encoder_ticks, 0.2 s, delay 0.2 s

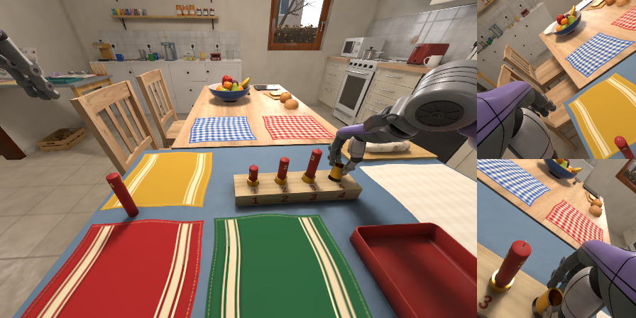R joints 138 72 -86 117 -109 73 -133, 557 -279 80, 1 0 -100, 100 1 1, 22, tips 15 28 124, 24 64 125, 6 66 125, -10 43 56. L joints 155 69 -67 109 90 -102 40, 486 302 267, 0 0 -100, -100 0 0, 96, tips 15 12 123, 21 -106 124, 4 -106 125, -13 -107 122. Torso joints 197. Base. Camera 236 -4 332, 82 -4 -57, -5 -100 0
3621,2864,1070,3383,805,2882,540,22,15,28,124,24,64,125,6,66,125,-10,43,56,3809,2832,1285,3293,3069,883,2500,96,15,12,123,21,-106,124,4,-106,125,-13,-107,122,197,0,0,2048

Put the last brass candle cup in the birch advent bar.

3614,2864,1068,3384,800,2877,543,7,17,42,121,23,57,123,6,58,122,-10,43,56,3809,2832,1285,3293,3069,883,2499,96,15,12,123,21,-106,124,4,-106,125,-13,-107,122,197,0,0,2048
